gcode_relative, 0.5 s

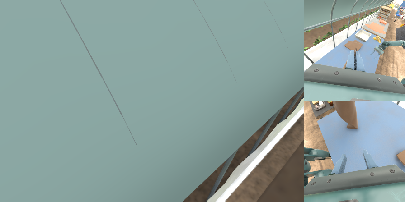R 387 -223 230, 25 66 -71, 94 -35 0, 50. L 518 157 591, 38 -82 -42, -91 -42 -1, 3. Base. Camera 1344 -1074 1065, -57 49 -66, 64 77 2

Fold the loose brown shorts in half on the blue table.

T2 G91 G1 X0.0 Y0.0 Z0.0 A0.0 B0.0 C0.0 S0.0
